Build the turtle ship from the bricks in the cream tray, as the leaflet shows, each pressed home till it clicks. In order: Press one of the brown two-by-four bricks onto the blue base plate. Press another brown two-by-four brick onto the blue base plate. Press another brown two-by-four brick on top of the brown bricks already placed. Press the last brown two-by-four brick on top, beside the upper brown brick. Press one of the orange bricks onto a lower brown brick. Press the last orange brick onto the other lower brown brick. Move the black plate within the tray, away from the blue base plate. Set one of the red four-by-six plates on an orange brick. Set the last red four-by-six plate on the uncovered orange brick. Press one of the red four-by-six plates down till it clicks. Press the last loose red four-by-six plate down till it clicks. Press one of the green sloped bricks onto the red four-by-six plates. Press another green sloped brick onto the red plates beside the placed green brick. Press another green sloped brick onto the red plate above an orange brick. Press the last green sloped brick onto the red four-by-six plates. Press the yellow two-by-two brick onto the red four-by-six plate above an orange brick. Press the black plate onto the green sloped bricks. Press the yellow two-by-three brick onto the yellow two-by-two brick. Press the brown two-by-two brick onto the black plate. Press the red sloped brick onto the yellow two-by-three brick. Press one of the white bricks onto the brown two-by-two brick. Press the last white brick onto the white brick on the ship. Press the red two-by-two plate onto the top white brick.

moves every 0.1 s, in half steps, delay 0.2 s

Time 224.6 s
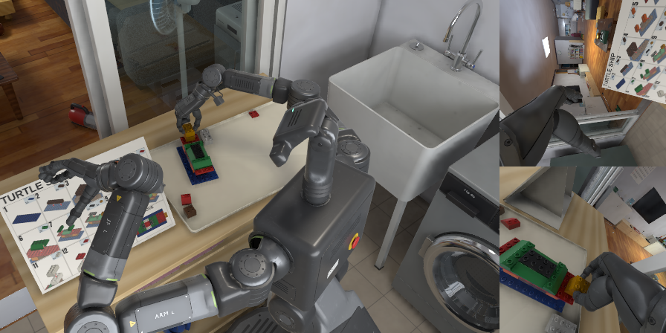C546 R460777561501600501407501463015t515526624i515565625m507545563r490543557l478542551e554729549 L409698413429563467552515416096t515512623i521394624m504394625r487393622l472396602e437715349

R506524499
R504524499501500496500
hold
R504524501499500496500
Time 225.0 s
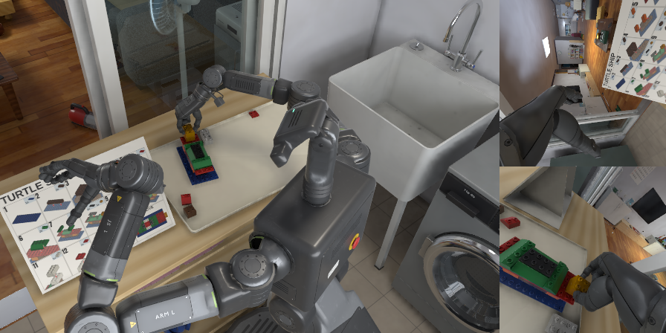C546 R460777561500600501407500464014t515526624i515566625m507545562r490543556l478542551e554730549 L410697413429563467552515416096t515512623i521394624m504394625r487393622l472396602e437715349

hold
R504522501t504533487i506467485
R504516501t503529490i505471488
R504510499500500498500t503525492i505474491
R504506499t502523493i503476492
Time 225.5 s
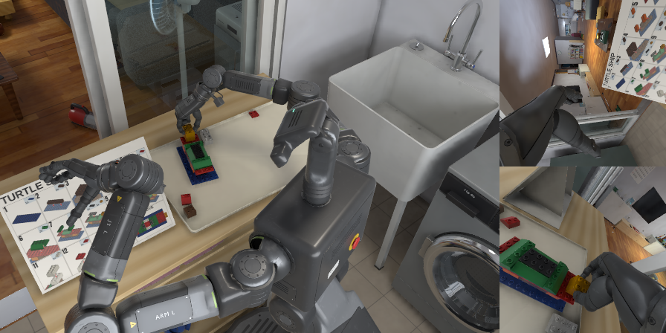C546 R460777561501600501407501464015t515526624i516566625m507545562r490543556l478542551e554729549 L410698413429563467552515416096t515512623i521394624m504394625r487393622l472396602e437715349

R504504497498498500500t500521494i500478492
R504502497t500520495i499479493
R504502499500500500500t501519495i502480494
Ri503481494
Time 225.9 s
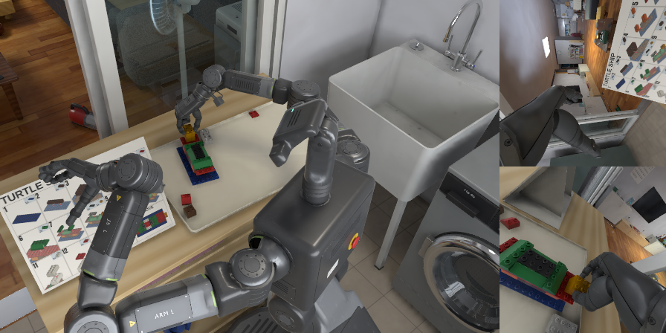C546 R460777561500600500407500463015t515525624i515566625m507545562r490543556l478542551e554730549 L409698413429563467552515416096t515512623i521394624m504394625r487393622l472396602e437715349

Rt502519495i503482494
Rt502518495
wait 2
R502498502t501509498i501491498
Rt499500500i499500500
R502496502t500499500i500501500
R504494501t500499500i500501500
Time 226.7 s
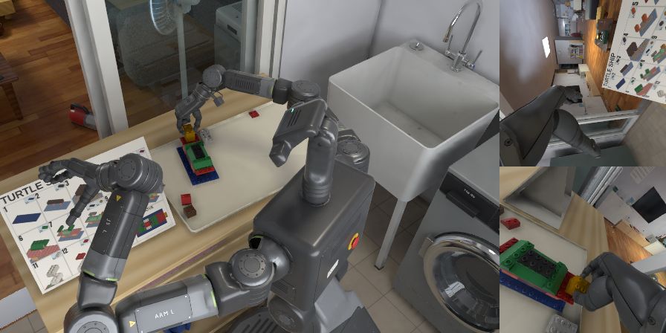C546 R460777561501600500407501464017t515524624i515566626m507545562r490543556l478542551e554729549 L409698413429563467552515416096t515512623i521394624m504394625r487393622l472396602e437715349

R504486499t500498500i500502500
R504476497t500497500i500502500
R503458493500502500500t500494500i500508500m500499504r500498504l500499503
R503448483500508500500t500496500i500507500m500498507
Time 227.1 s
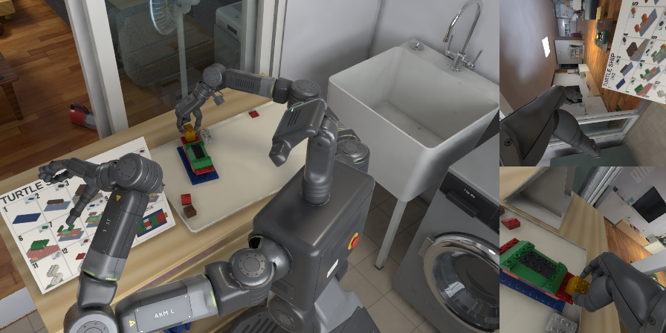C546 R460775561501600500407501464020t515522624i515569626m507545562r490543556l478542551e555729550 L409698413429563467552515416096t515512623i521394624m504394625r487393622l472396602e437715349

R504446458500522500500m500498508r500498507l501498506
R507456429500538500500m499500506l500499503
R510472404500550500500m499501505
R511488390500558500500r500500502l500500502
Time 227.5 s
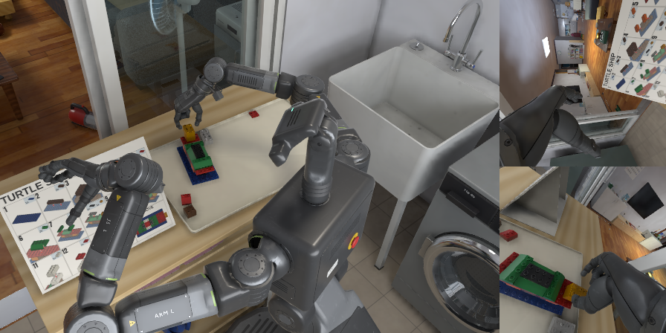C546 R460766554501600501403501476026t515518624i515576626m507542570r490541562l479540556e559724551 L409698413429563467552515416096t515512623i521394624m504394625r487393622l472396602e437715349

R511502380498562502500r500500502
R510512374498566502500m500500501r500500502
R509522370498568500500r500500502l500500502
R509528368498572500500
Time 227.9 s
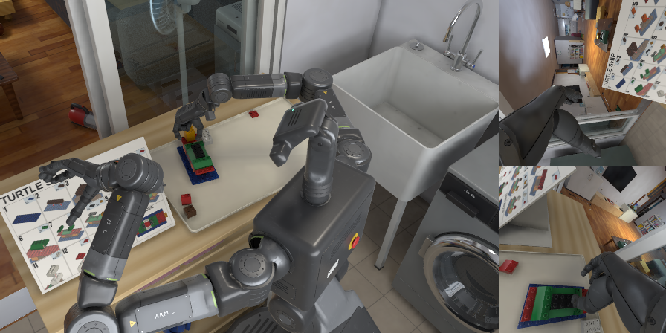C546 R463766532501600501401501516027t515518624i515576626m506543574r490541565l478540558e562720552 L409697413429563467552515416096t515512623i521394624m504394625r487393622l472396602e437715349

R510536364498574500500
R510546364500574502500l501499501
R510552374500568502500
R510558386500562500500
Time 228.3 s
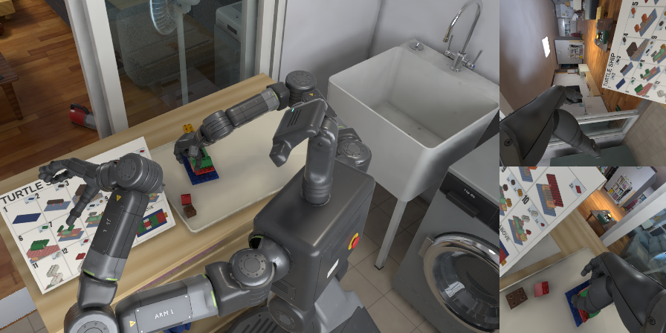C546 R465772507500600500419500559027t515518624i515576626m506543574r490541566l478540559e544721546 L409698413429563467552515416096t515512623i521394624m504394625r487393622l472396602e437715349

R509558411500550500500e401540430
R506554438500536500500e432528446
R506542466500520500500e461514465
R505530485498510500500e482510483
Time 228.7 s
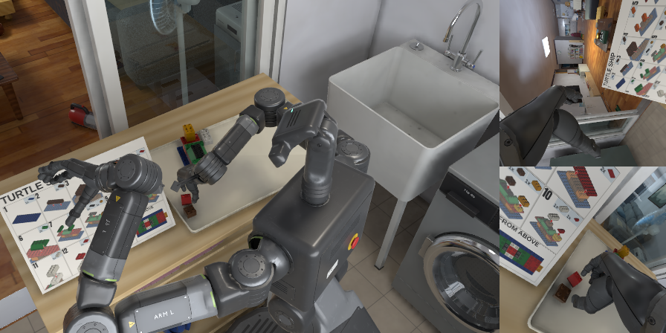C546 R466783488500600501443499582027t515518624i515576626m506543574r490541566l479539560e525729533 L409698413429563467552515416096t515512623i521394624m504394625r487393622l472396602e437715349

R503516495
hold
R502500500
hold
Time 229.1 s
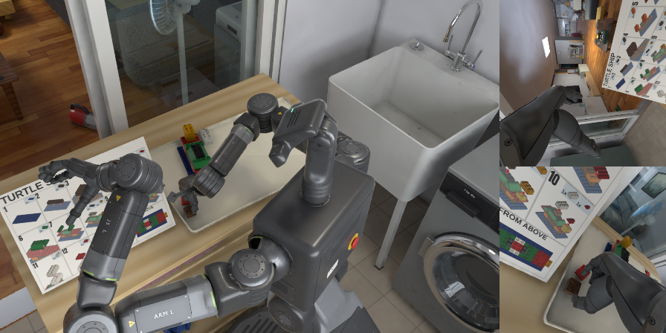C546 R466788486500600500447500585027t515518624i515576626m506543574r490541566l479539560e523730531 L409698413429563467552515416096t515512623i521394624m504394625r487393622l472396602e437715349

hold
R502512502
R500526500
R502532500
R502526500
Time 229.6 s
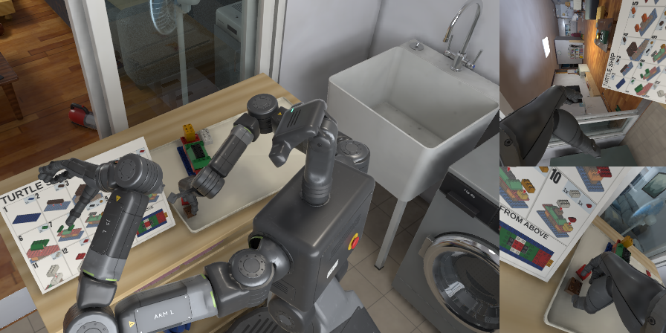C546 R466790486500600500447500585027t515518624i515576626m506543574r490541566l479539560e523732531 L409698413429563467552515416096t515512623i521394624m504394625r487393622l472396602e437715349

R502514500502500500500
hold
hold
hold
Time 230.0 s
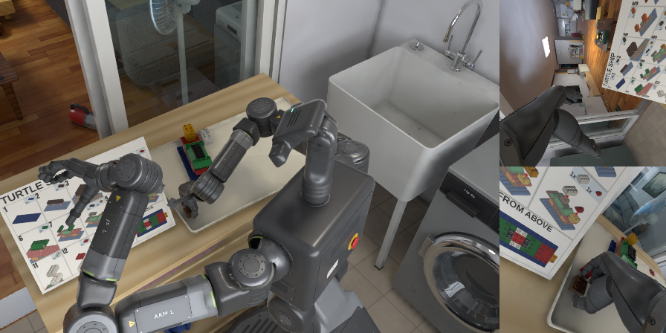C546 R466794486500600501447500585027t515518624i515576626m506543574r490541566l479539560e522734530 L409698413429563467552515416096t515512623i521394624m504394625r487393622l472396602e437715349

Rt500505500i500494500
hold
Ri500494500
Rt500504500i500494500
Ri500494500
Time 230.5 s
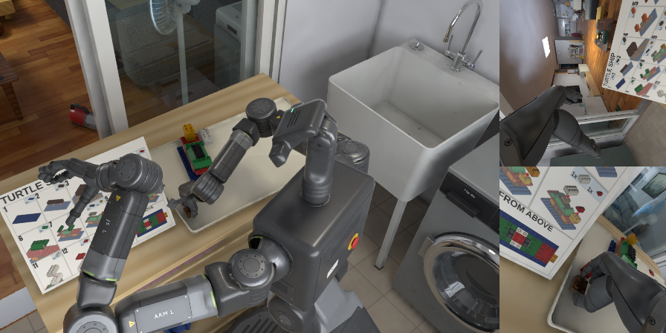C546 R466794486500600501447499585020t515522624i515571626m506543574r490541566l479539560e522734530 L409698413429563467552515416096t515512623i521394624m504394625r487393622l472396602e437715349

Rt500504500i500494500
Rt500502500i500496499
Rt501509498i501491497m500500499r500500498l500500498
Rt501515496i502485495m500500497r500500497l500500497
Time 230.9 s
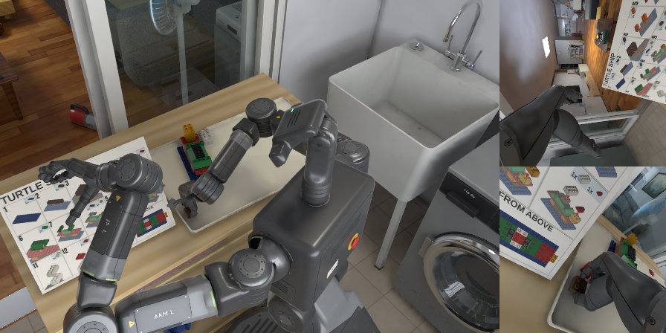C546 R466794486500600501447499585017t515523625i515567626m506543574r490541566l479539560e522734530 L409698413429563467552515416096t515512623i521394624m504394625r487393622l472396602e437715349

Rt501518495i502483495l501500497
R502494502i502483495m500500497r500500497l501501497
R502484502m500500497r500500497
R503470506t502517496m500500497l500500498
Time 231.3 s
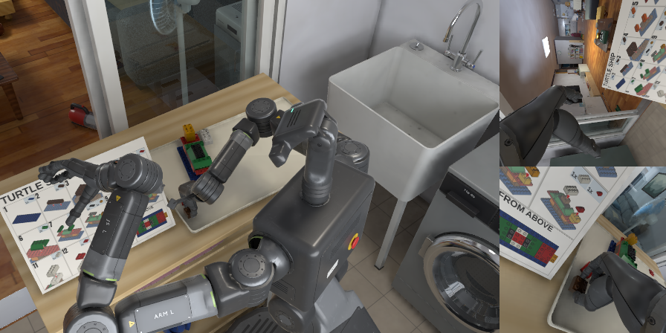C546 R466794486500600501447500585015t515525624i515566625m506543571r490540563l479539556e522734530 L409698413429563467552515416096t515512623i521394624m504394625r487393622l472396602e437715349

R504454511m500500497r500500497l500500498
R503442528500502500500e516462521
R505434548498504500500m500500497r500500497l500501498e528456529
R508436572500506500500e542458537
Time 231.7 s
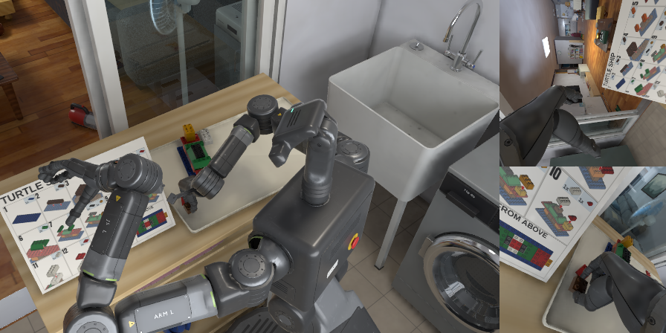C546 R466786488500600501447500585015t515525624i515566625m506543567r491540559l479540554e524730532 L409698413429563467552515416096t515512623i521394624m504394625r487393622l472396602e437715349

R510440594500508500500m500500497r499501498l500501498e557462544
R512446612500510500500e568466546
R513454628500512500500e576472546
R513464632500512500500t501517496m500501499r500501499l500501499e577480542
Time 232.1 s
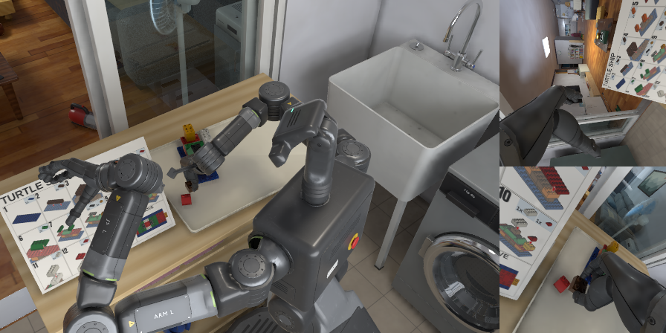C546 R467775505500600500452500588015t515525624i515566625m506543564r490541557l479541552e534722540 L409698413429563467552515416096t515512623i521394624m504394625r487393622l472396602e437715349

R513474632500512500500e570488533
R511484618500510502500e560492525
R509496596500508502500m500501499r500502499
R507504566502506500500
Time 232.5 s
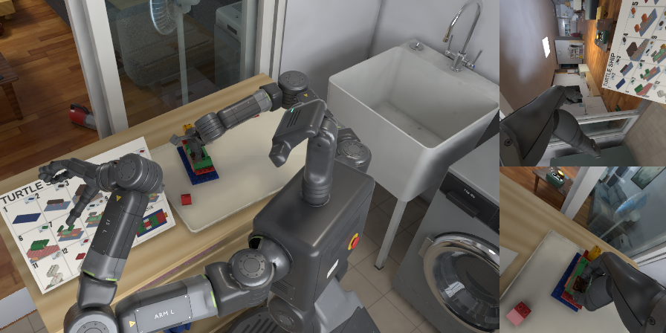C546 R469770530500600500459500591016t515525624i515566625m506544563r490542556l478542551e548719547 L409698413429563467552515416096t515512623i521394624m504394625r487393622l472396602e437715349

R507508535502504500500
R505506515
hold
hold
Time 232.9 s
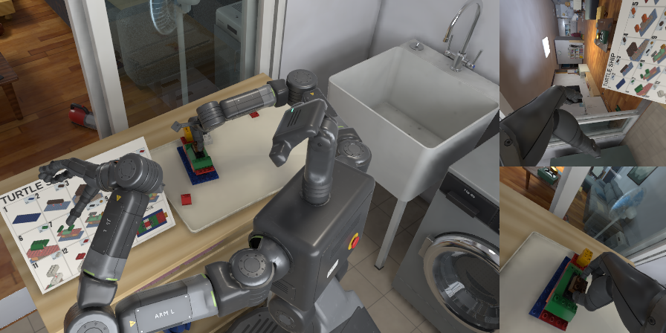C546 R469771539500600500461500592016t515525624i515566625m506545562r490543556l478542551e552720549 L409698413429563467552515416096t515512623i521394624m504394625r487393622l472396602e437715349

hold
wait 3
R498502502498500500500
R496506503496502499500
R496508503
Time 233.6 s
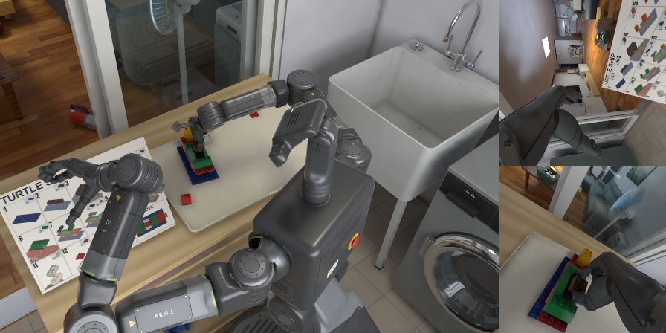C546 R469772539500600500461500592016t515525624i515566625m506545562r490543556l478542551e552720549 L409698413429563467552515416096t515512623i521394624m504394625r487393622l472396602e437715349

R500508500
R502508502
R504510501
hold
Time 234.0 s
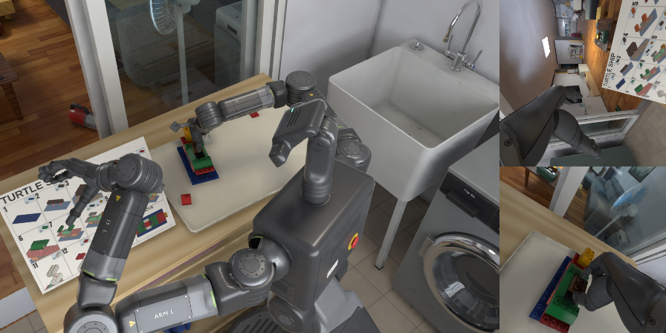C546 R469774539501600499462502592016t515525624i515566625m506545562r490543556l478542551e551721549 L409698413429563467552515416096t515512623i521394624m504394625r487393622l472396602e437715349

hold
hold
hold
R504502499
hold
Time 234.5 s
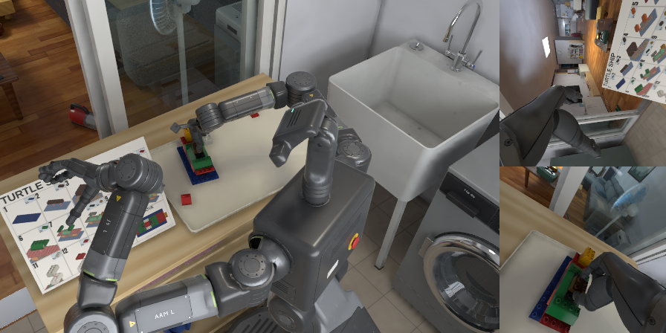C546 R469774539501600499462501592016t515525624i515566625m506545562r490543556l478542551e551721549 L409698413429563467552515416096t515512623i521394624m504394625r487393622l472396602e437715349

hold
R504498501t500517495
R504494501500500502500
hold
R504496501
R504502499
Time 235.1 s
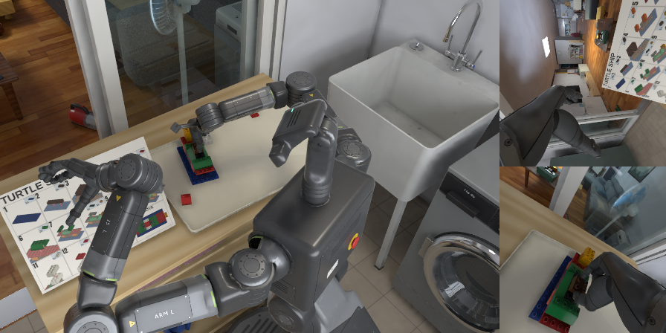C546 R469774540500600499462501592016t514525624i515566625m506545562r490543556l478542551e551721549 L409698413429563467552515416096t515512623i521394624m504394625r487393622l472396602e437715349

R504506499
hold
hold
hold
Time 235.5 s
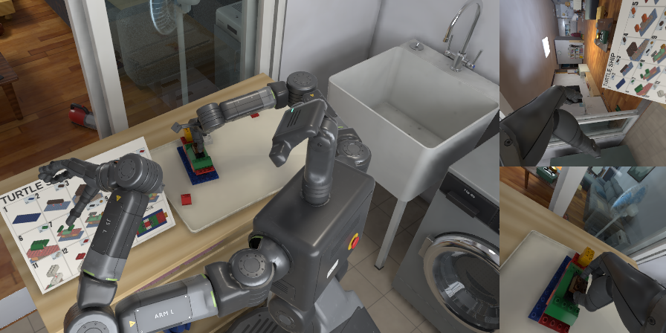C546 R469774540500600499462501592016t513525624i515566625m506545562r490543556l478542551e552722549 L409698413429563467552515416096t515512623i521394624m504394625r487393622l472396602e437715349

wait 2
R502498500500502498500
R500494498500506498500
hold
R500496500
R502502502
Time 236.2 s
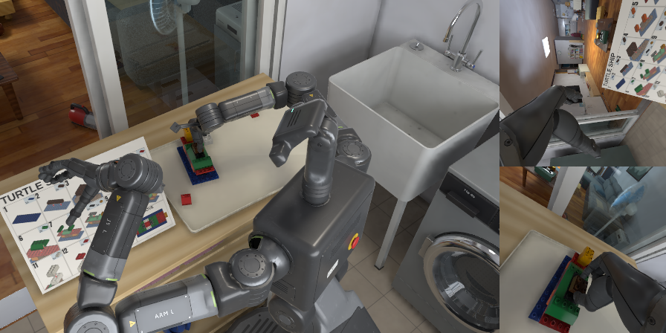C546 R469774539501600499464501593016t513525624i515566625m506545562r490543556l478542551e550721548 L409698413429563467552515416096t515512623i521394624m504394625r487393622l472396602e437715349

R504506501
Rt503517496
hold
R502502500
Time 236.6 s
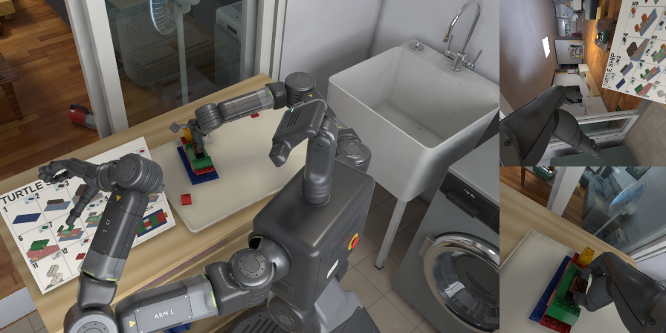C546 R469774540500600499464501593016t514525624i515566625m506545562r490543556l478542551e550722549 L409698413429563467552515416096t515512623i521394624m504394625r487393622l472396602e437715349

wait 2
R504504499t503527491i504474490m500500501r500499501l500500501
R504510499t505536485i507466484
R504516501i507465484
R504520501498500498500t505537485i507464483r500501499
R504520501t505536485l500500499
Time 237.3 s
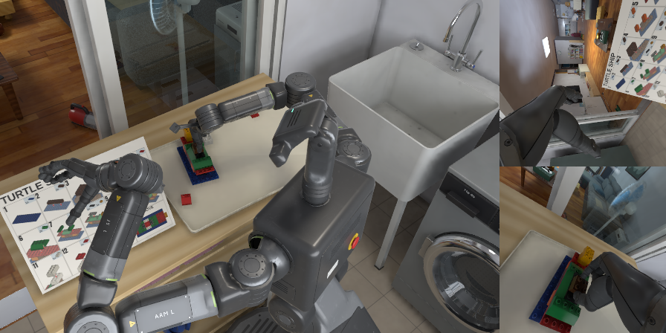C546 R469775540500600499464501593015t514526624i515566625m506545563r490542557l478542552e551722549 L409698413429563467552515416096t515512623i521394624m504394625r487393622l472396602e437715349

R504522501m500500499
hold
R504522501
hold
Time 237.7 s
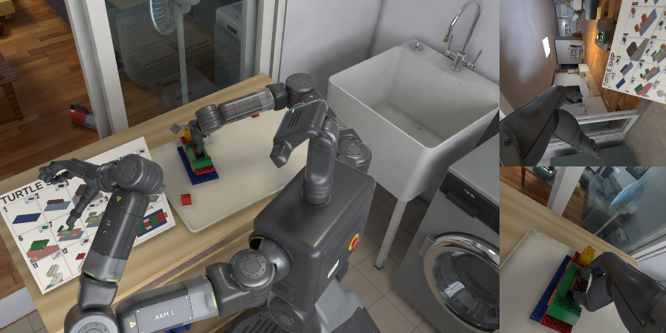C546 R469775540500600499465501594015t514526624i515566625m506545563r490543556l478542551e551723549 L410697412429563467552515416096t515512623i521394624m504394625r487393622l472396602e437715349

hold
R504518501t504531489i505468487
R502512502t504527491i505472489
R502508502500500498500t503524493i504475491
R502504500t503522494i504477492
R504502499t503521494i504478493
R502502500500500500500t502520494i502479493
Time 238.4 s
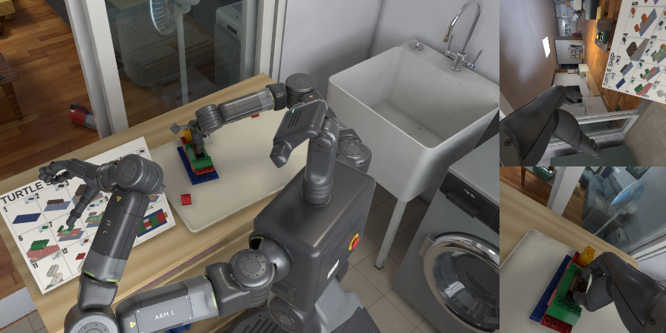C546 R469775540500600499465501594015t514525624i516566625m506545562r490543556l478542551e551723549 L409698413429563467552515416096t515512623i521394624m504394625r487393622l472396602e437715349

Rt501519495i501480494
Rt501518495i502481494
R502502500
hold
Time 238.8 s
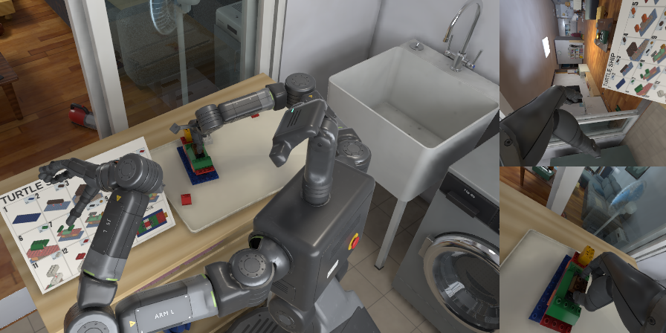C546 R469775540501600499465501594016t514525624i516566625m506545562r490543556l478542551e550723549 L409698413429563467552515416096t515512623i521394624m504394625r487393622l472396602e437715349

Ri503482494
R502498500t502513497i502486496
Rt500505499i500495499
Rt500499500i500501500
R502496500t500499500
R504494499t500499500i500502500
R504486499t500498500i500502500
R502474500500498500500t500495500i500507500m500499502r500499501l500499501
R501458494500494500500t501494500i500507500m500499506r500499502
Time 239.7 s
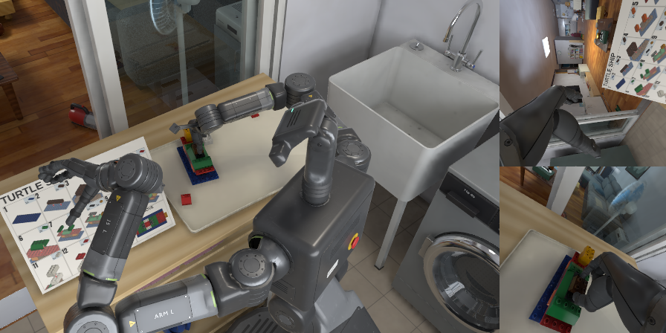C546 R469775540501600499465501594019t514523624i515569626m506545562r490543556l478542551e550722549 L409698413429563467552515416096t515512623i521394624m504394625r487393622l472396602e437715349

R499448486500486502500t501496500r500498506l501498505
R498452468500470502500m500500506r500499504l501499504
R495468452500452500500m500500506r500498507l501499506
R492488436500436500500m500500505e517490505
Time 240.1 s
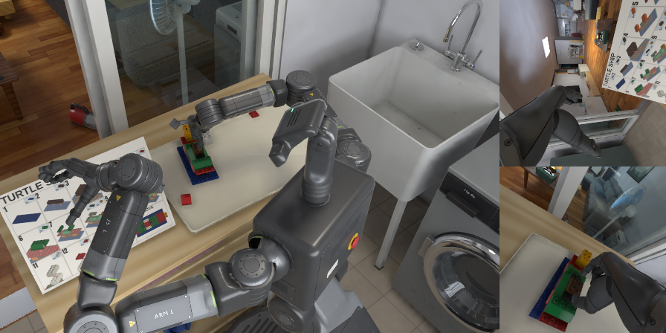C546 R468767538500600499459501591027t515518624i515576626m506544568r490542559l478540554e552719549 L409698413429563467552515416096t515512623i521394624m504394625r487393622l472396602e437715349

R490504427500426500500m500500504r500499505l501499504
R489518421500422502500l500500502
R488530417500418500500
R487540415498416500500
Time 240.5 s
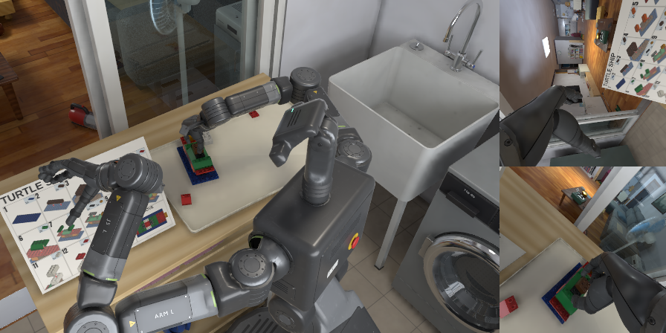C546 R466766523501600500421500561028t515517624i515576626m506544574r490540566l479539559e554719550 L409698413429563467552515416096t515512623i521394624m504394625r487393622l472396602e437715349

R487548415498414500500
R488558419498420502500e491530498
R490564427498428502500e485530495
R491566445498444502500e484532493
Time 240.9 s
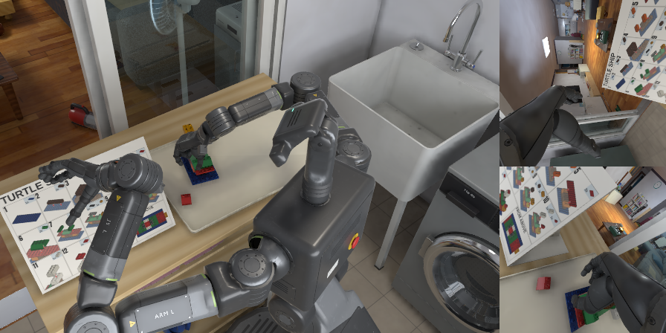C546 R464773509501600500401501516028t515517624i515576626m506544574r490540566l478539559e554724550 L409698413429563467552515416096t515512623i521394624m504394625r487393622l472396602e437715349

R495558462498462502500e486530492
R499542482500480500500
R502526491500492500500
hold
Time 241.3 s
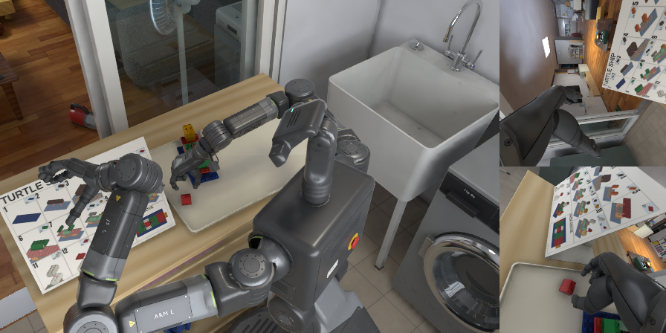C546 R462786499500600500402500481028t515517624i515576626m506544574r490540566l478539559e551729548 L409698413429563467552515416096t515512623i521394624m504394625r487393622l472396602e437715349

hold
R502500502
hold
hold
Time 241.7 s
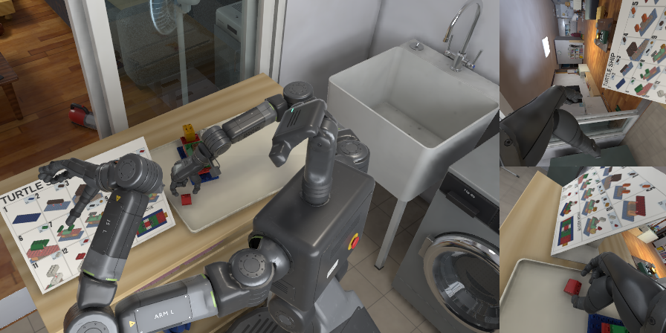C546 R462788499500600500402500480028t515517624i515576626m506544574r490540566l478539559e551730548 L409698413429563467552515416096t515512623i521394624m504394625r487393622l472396602e437715349

hold
R502512502
R502526502500502500500
R504532501
